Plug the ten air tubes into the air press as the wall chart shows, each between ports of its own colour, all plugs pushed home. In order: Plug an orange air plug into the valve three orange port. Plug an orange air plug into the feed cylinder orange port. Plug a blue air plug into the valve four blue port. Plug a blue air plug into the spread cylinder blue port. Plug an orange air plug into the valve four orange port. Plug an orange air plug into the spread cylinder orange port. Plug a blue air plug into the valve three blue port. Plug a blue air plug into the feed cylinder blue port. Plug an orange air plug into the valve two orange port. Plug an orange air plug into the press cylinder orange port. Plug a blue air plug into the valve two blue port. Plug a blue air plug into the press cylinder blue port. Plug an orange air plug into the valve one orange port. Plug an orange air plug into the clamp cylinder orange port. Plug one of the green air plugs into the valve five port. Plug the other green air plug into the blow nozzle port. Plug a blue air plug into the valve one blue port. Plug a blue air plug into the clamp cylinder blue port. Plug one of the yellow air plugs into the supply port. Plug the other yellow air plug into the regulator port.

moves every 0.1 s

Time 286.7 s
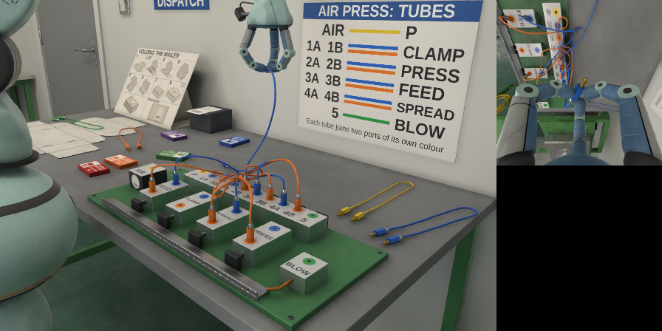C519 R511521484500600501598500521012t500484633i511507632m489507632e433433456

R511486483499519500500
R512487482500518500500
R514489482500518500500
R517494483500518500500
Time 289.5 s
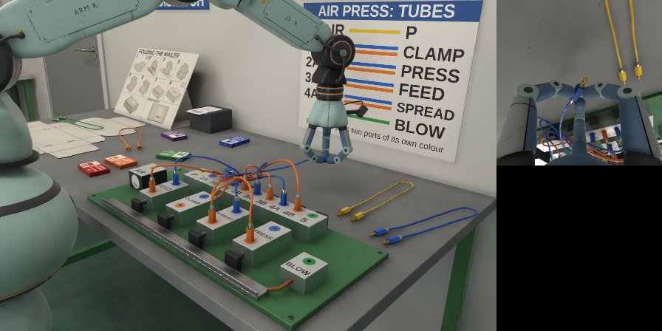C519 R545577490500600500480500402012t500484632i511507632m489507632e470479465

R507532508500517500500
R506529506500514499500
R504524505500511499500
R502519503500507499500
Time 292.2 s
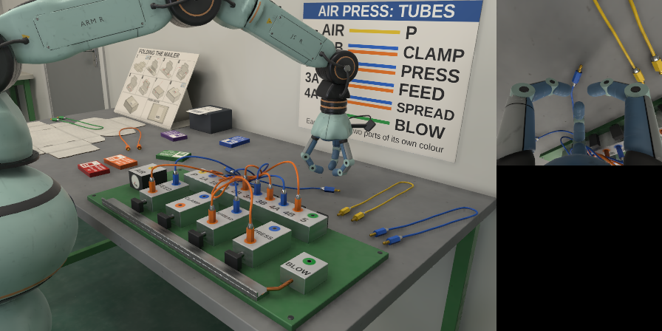C519 R548581493500600501456501410027t500478632i519511632m481510633e472487467

R500488500
hold
hold
hold
Rt500498502i502501502m498502502
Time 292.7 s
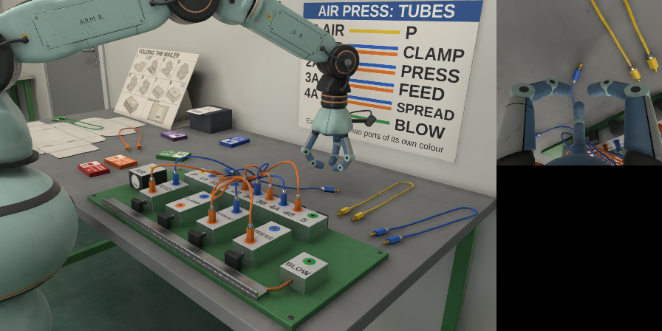C519 R548580493500600500456500410027t500478632i519511632m481510633e472486467

Rt500486511i513507511m487508511
Rt500467516i532518517m468519517
Rt500450512i545526512m455526512
Rt500454504i541524504m459523504
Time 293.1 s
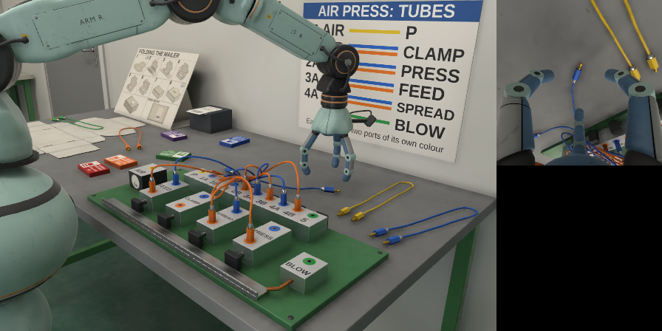C519 R548580493500600500456500410107t500439649i554531650m447531650e472486467

hold
Rt500487498
Rt500495499
Rm499501499
R500495500t500512500i490494499m510495499
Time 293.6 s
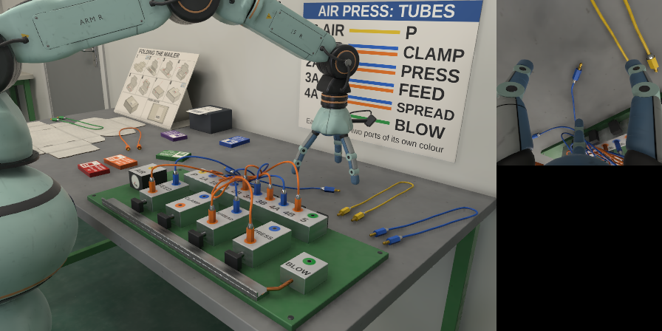C519 R548580493500600500456500410142t500418647i571541647m429540647e472486467

R500486500t500513500
R500479500i491495499m509495499
R500477500t500507499i491495499m509495499
R500484510503501498500t500506500i490494500m510494500
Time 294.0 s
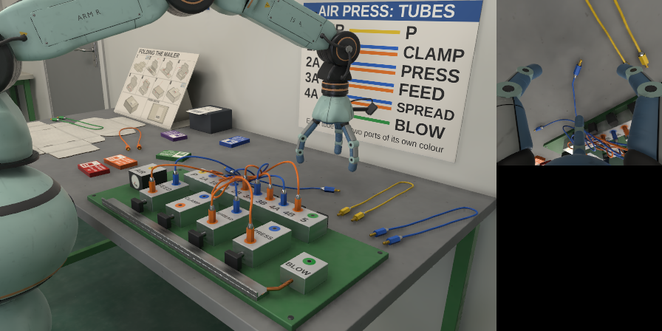C519 R548572493500600500456500410121t500431647i559534647m441534646e470481466

R501496527510503496500t500505500i489494500m511494500
R501503539514505494500t500506500i489494500m511493500
R501504541515506494500t500507500i489494500m511494500
R502501538515507493500t500507500i489494500m511494500
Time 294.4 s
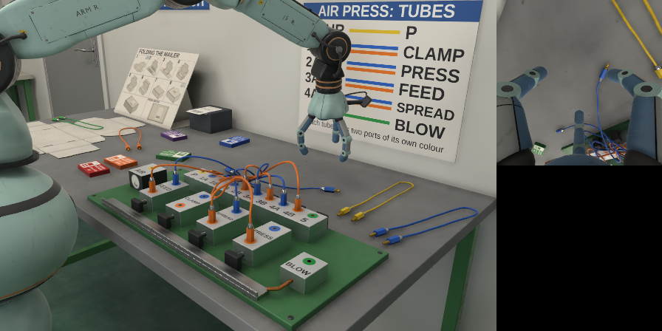C519 R548572509508598518451519415096t500439647i546527646m454526646e468478469

R503499535515508493500t500508500i490494500m511494500
R504498532514509493500t500508500i490494500m510494500
R504498529513510493500t500509500i490494500m510494500
R504496525513511494500t500509500i490494500m510494500
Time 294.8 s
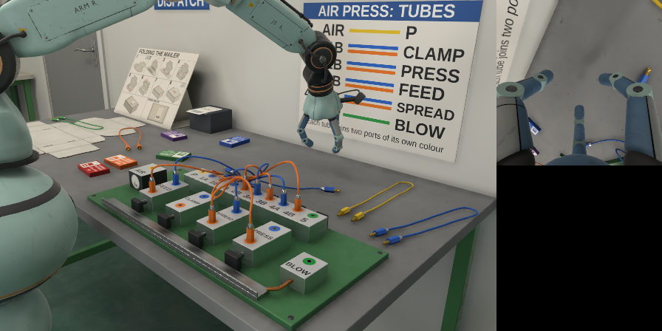C519 R550571523521591535444541428071t500449647i535520647m466520646e465475471

R505496521512512494500t500511500i490494500m510494500
R505496516510513494500t500512500i490494500m510494500
R505496513509514494500t500512500i490494500m510494500
R505496509508514494500t500512500i496497500m504498500
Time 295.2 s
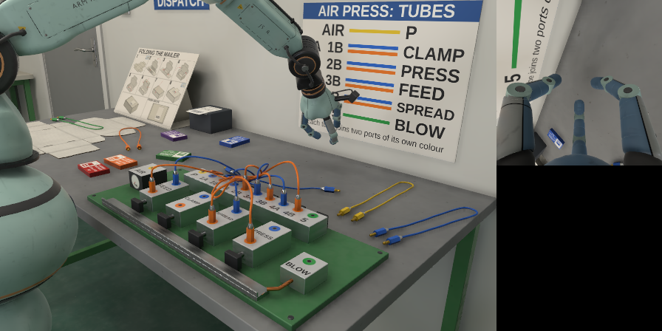C519 R553568531537582543436556448045t500462647i523514647m477513647e463472473

R504497504506514495500t500513500i496497500m504498500
R504497500505515495500t500513500i497498500m502499500
R503497497505516495500t500506498i490495497m509495497
R501499493504516496500t500504500i498499500m501499500
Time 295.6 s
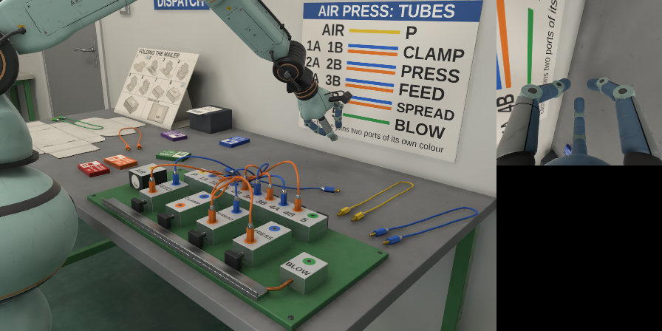C519 R555567532553575540431565469028t500477647i518510646m482511646e460469476

R500500489502517496500t500508497i490495496m509494496
R499501486501517496500t500502500i503502501m497502501
R496502483501517497500
R494502480500517498500m495503502
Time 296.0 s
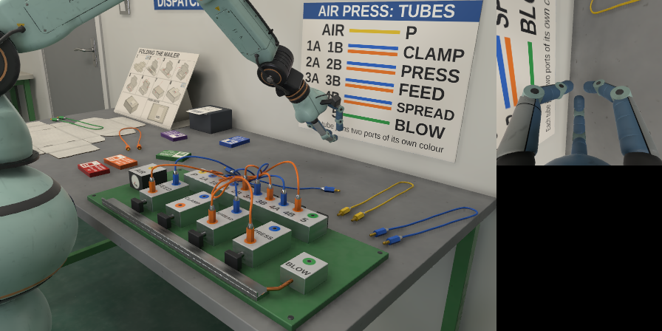C519 R555567526565571527429569490021t500480645i515509645m484509645e457466477

R492502477498517498500t500498501
R489504475497516498500
R487504474497516499500t500500501
R486504471496517499500
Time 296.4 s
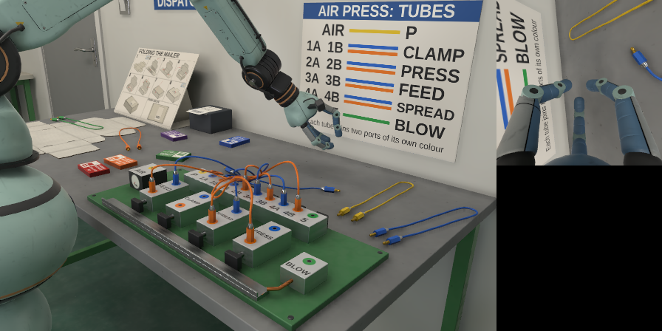C519 R551568514571570508430571506027t500478646i518511646m482511646e454463479

R483504469495518500500
R480504470494517500500
R479503471494516500500
R484509478495512501500
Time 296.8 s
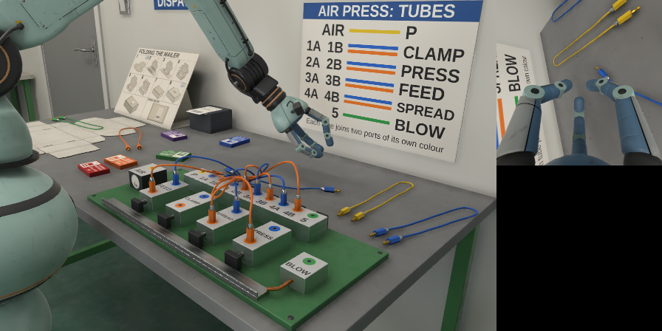C519 R543570500571569485433572518026t500479647i518511646m482511646e451460480

R492521489
R499530498
R501532501
R500524501
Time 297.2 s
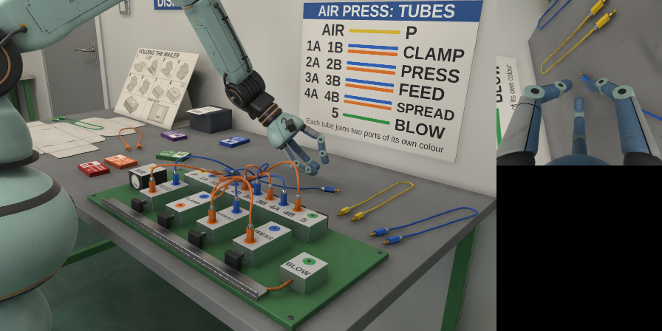C519 R541581497569569480433572520026t500479647i518511646m482511646e454468483

R499511500
hold
hold
hold
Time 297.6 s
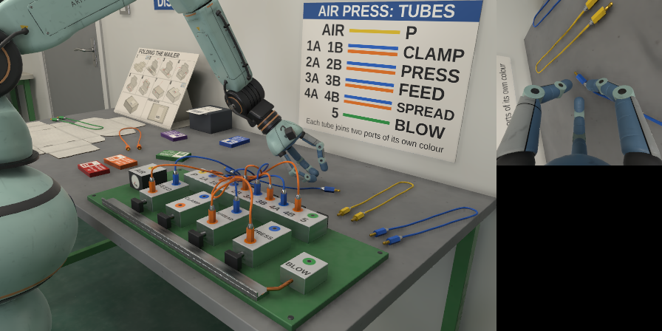C519 R541584497569569480434572520026t500479647i518511646m482511646e455470483

R508505499
R515511497
R513514497
R509513498
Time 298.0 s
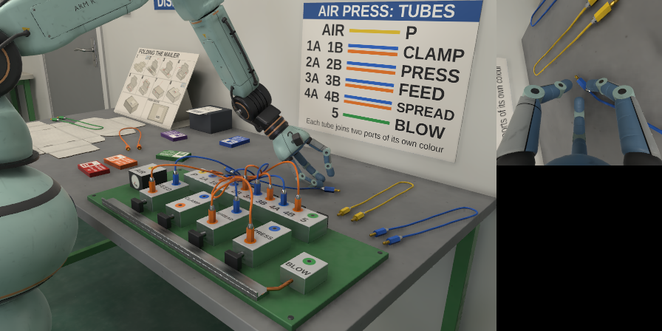C519 R545588496569570480433572520026t500479647i518511646m482511646e458474483

R505511499
R503511499
R502509499
R501508499
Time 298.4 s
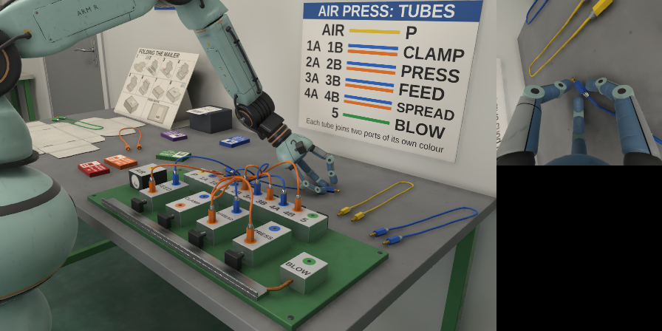C519 R547592496569569480434572520024t500479647i518509646m482508645e460478483

hold
Ri501504502m499505502
R502505499i501506503
Rm499507503
Rt500506500i491499501m509499501
Ri485496494m513496496
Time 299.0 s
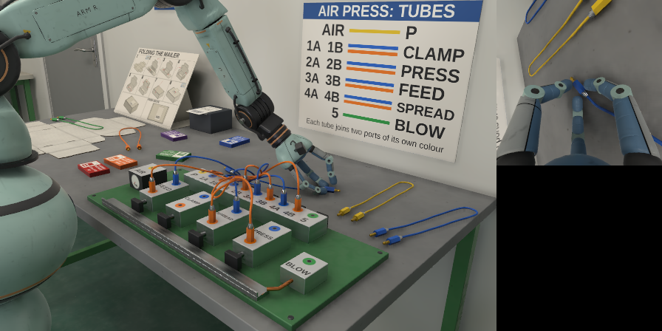C519 R547592496569569480434572520022t500480647i517506646m483506646e460478483

Ri485497493
Ri492500496m506501498
Ri495503499m504505500
Ri495504499m503505500
Ri496504499
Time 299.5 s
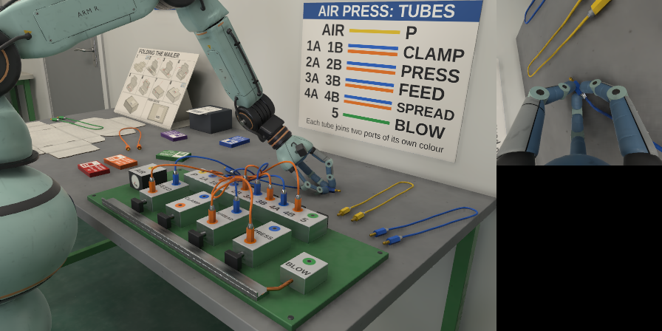C519 R547593496569569480434572520011t500485647i512504644m487503644e460479483

hold
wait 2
R500496500
R500489500
R500481500i494500498m505500499
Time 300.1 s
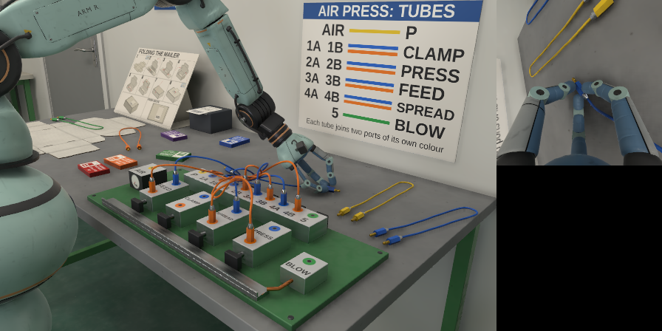C519 R547591496569569480434572520012t500485647i510507644m488507645e460477483

R499479500i493498497m506499498
R500486500i491497496m507498498
R501495501i490497495m508499498
Ri489497494m509498497
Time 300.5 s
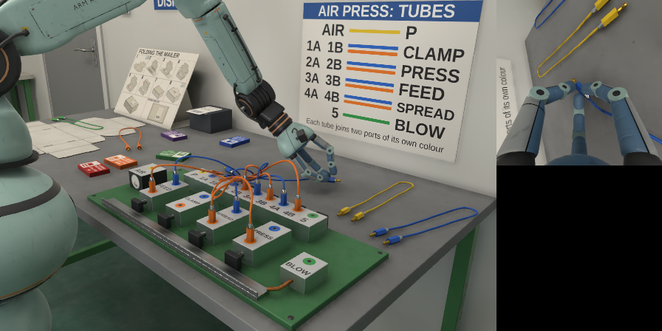C519 R547585496569569480433572519011t500485647i509507644m488506646e458473482

R500500500i488497494m510498497
hold
hold
Ri490493496m510496496
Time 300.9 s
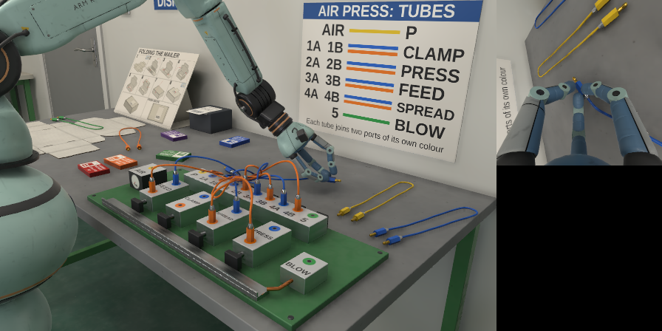C519 R547585496569569480433572519010t500485647i509507644m489505646e458473482

Ri487491491m515493491
Rm515494491
Ri486495491m514497492
Ri486498492m514501494
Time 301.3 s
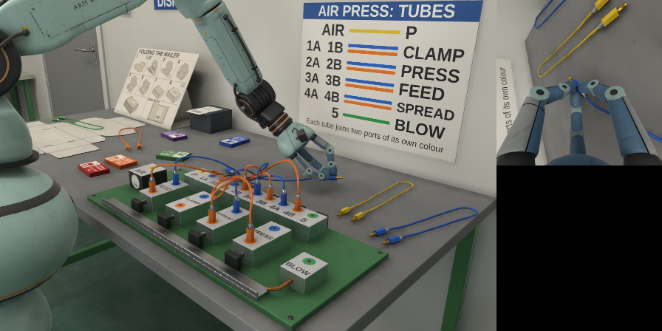C519 R547585496569569480433572519008t500485647i510501644m490499644e458473482

Ri486499492
hold
hold
hold
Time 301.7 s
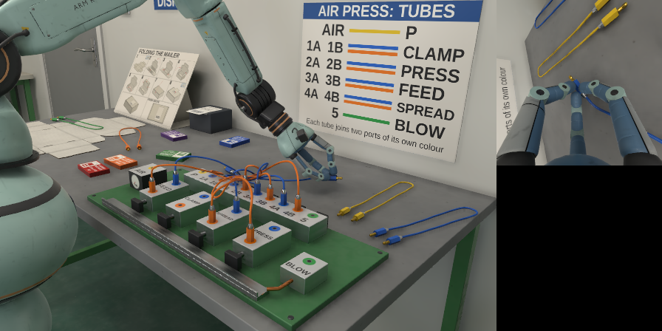C519 R547585496569569480433572519008t500485647i510503644m490500645e458473482

R500488500498499500500
R500476500496497501500
R499467500493494502500
R499463500489491503500
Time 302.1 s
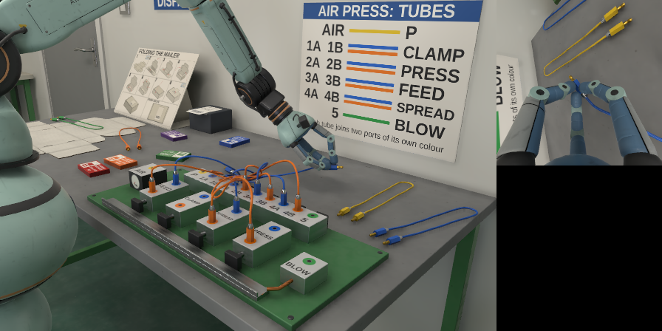C519 R547576496569569479432572512008t500485647i510503644m490500645e455466480

R499462500487489504500
R497465499487489504500
R493467497487488504500
R489469497486488504500
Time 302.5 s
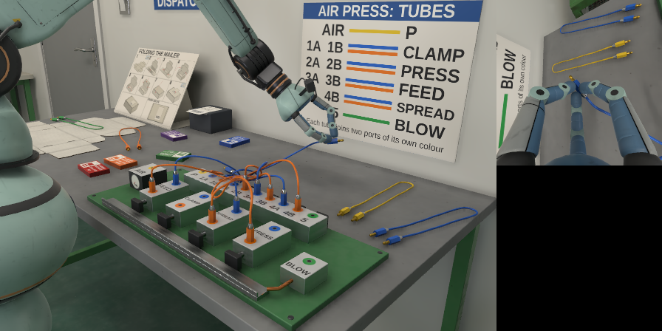C519 R546560495569569478428568485008t500485647i510503644m490500645e449456477

R487470496486489504500
R486472495487489504500
R485474495487489504500
R484476494487490504500
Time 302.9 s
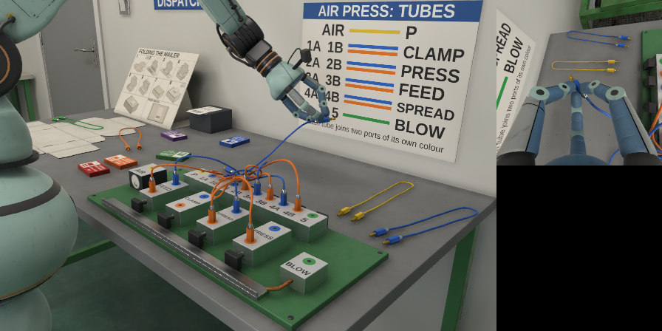C519 R539547493570568476430558459008t500485647i509503644m490500645e441446474

R484476494486489505500
R484477495486489505500
R483478495487489505500
R482479494487489505500
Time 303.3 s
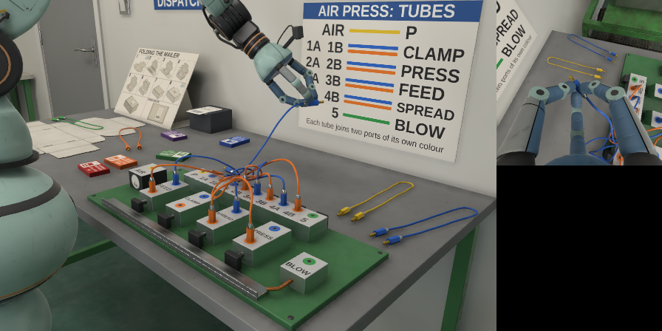C519 R532537491569567474435543437008t500485647i509503644m490500645e433439470

R483479494487489505500
R483479494487490504500
R483480494486490505500
R483480495486489505500
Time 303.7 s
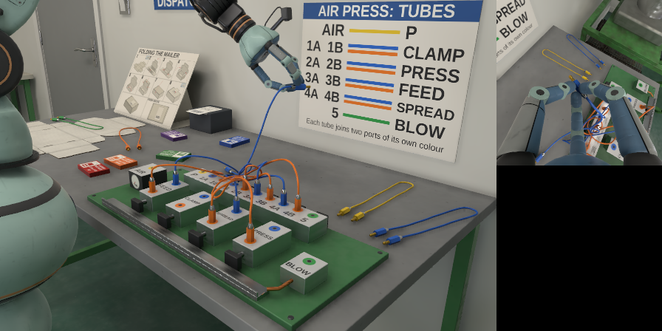C519 R524528488569567472445524420008t500485647i509503644m490500645e425432466

R483480495487489505500
R482480494487489505500
R483480494487490505500
R483481494487490506500
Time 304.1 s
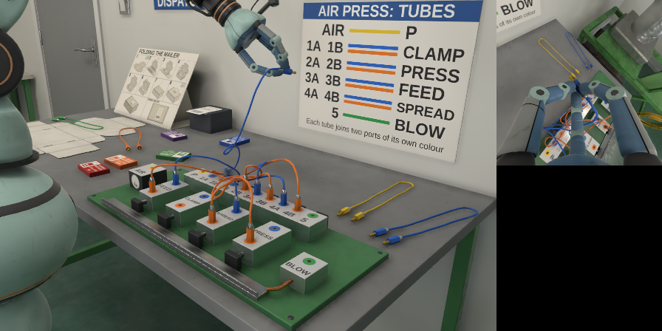C519 R516519486570566471459503409008t500485647i509503644m490500645e417427461

R483482494487489506500
R482482494487489505500
R481482494486490505500
R480484494486490506500
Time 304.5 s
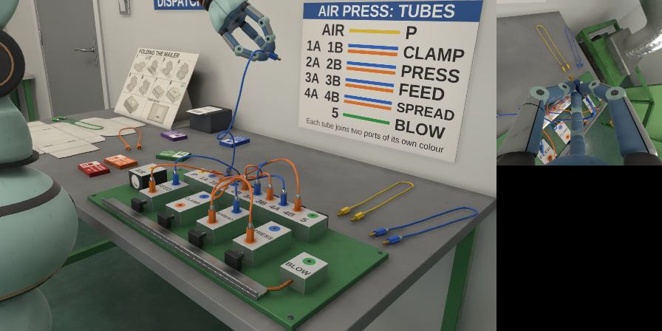C519 R508511483569565469475481405008t500485647i509503644m490500645e408423456

R479486494487490506500
R477489494487490506500
R476495494487489506500
R477503494487490506500
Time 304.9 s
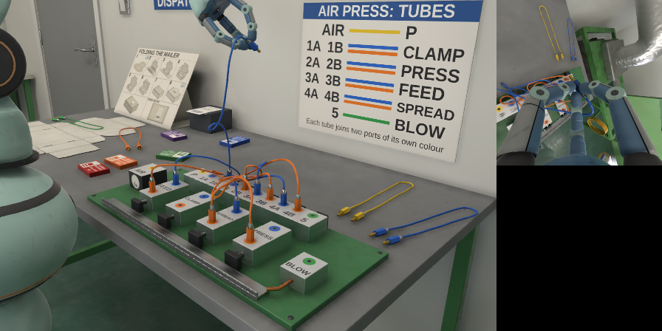C519 R498506480569564468494461408008t500485647i509503644m490500645e401420450

R480513496487490506500
R484520498487490506500
R489525500487490506500
R492527500487490506500
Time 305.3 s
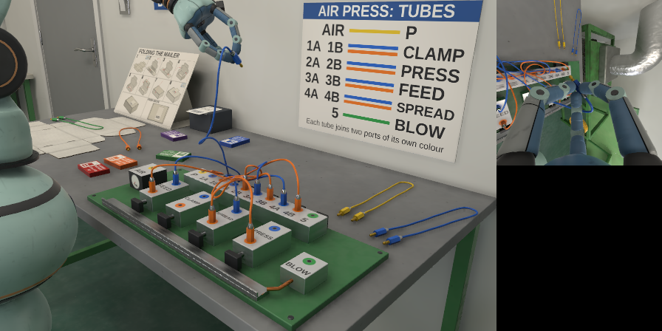C519 R490514479569564465511443419008t500485647i509503644m490500645e401421451

R495528501487490507500
R497529502487490507500
R497530502487489506500
R497531502487489506500
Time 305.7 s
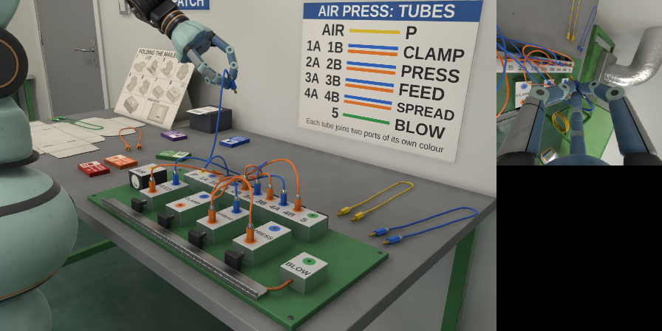C519 R489527480569563463530430435008t500485647i509503644m490500645e407424459

R497531502488490507500
R497532502488490507500
R497533501487489507500
R497534501487489507500
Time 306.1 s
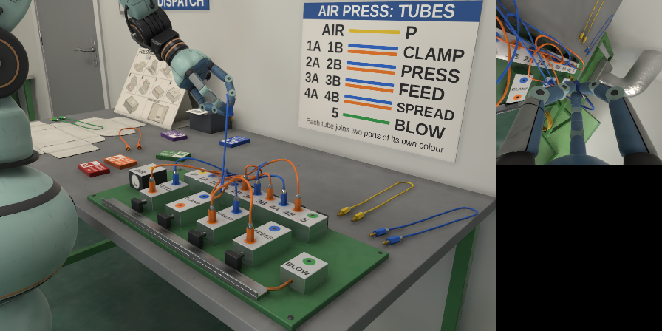C519 R487542480568562462546423456008t500485647i509503644m490500645e415429469

R497535502488490506500
R498536502488490506500
R498537502489491506500
R498535501492493505500
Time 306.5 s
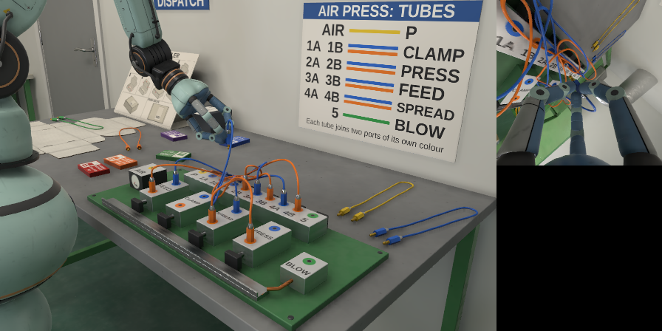C519 R486558481568561460558422479008t500485647i509503644m490500645e423439481

R499530500
R500524500499499501500
R500513500
hold
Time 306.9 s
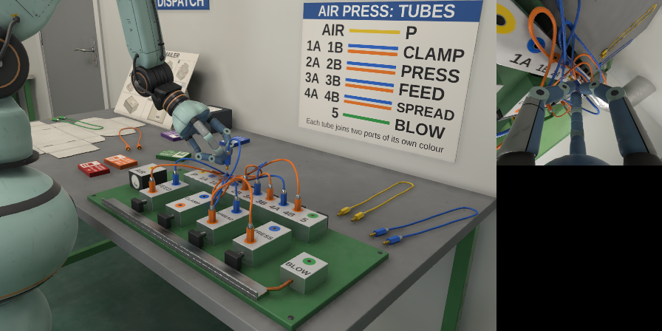C519 R486568481568561460561422484007t500485647i509503644m490500645e428446487

hold
hold
R500500500
R500501500499500499500
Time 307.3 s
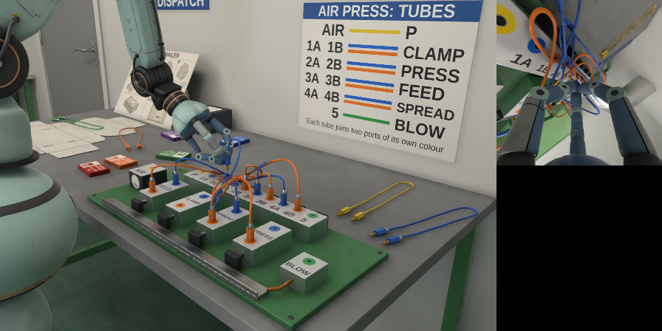C519 R486568481568562460561422483007t500485647i509503644m490500645e428446487

R500502499497500497500
R501502499496500496500
R501502499495500496500
R500504499496500497500
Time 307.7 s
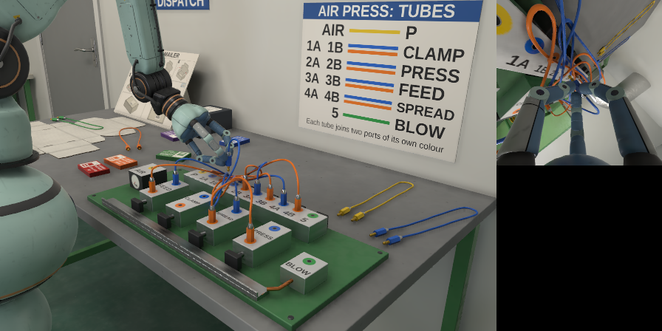C519 R486569481571556457557419488007t500485647i509503644m490500645e429450491

R500507499
R500510499
R500511500
R500509500
